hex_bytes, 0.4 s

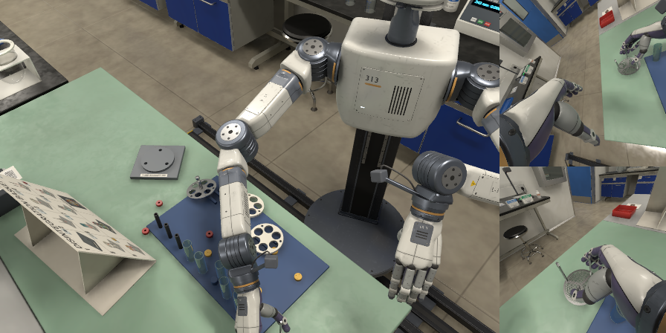R 13 937 320, 61 73 -29, -43 -1 -90, 66, tips 16 11 124, 21 93 126, 4 91 125, -12 90 122, -26 88 110. L 265 778 407, 0 100 0, 36 0 93, 96, tips 15 12 123, 21 -106 124, 4 -106 125, -13 -107 122, -28 -104 102. Base. Camera 1008, -4 74 67, 100 6 0

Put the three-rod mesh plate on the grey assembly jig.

94B8096A08008008007B6800800800800800800800800800800800800800800800800800800800800800000800800800800800800800800800800800800800800800800800800
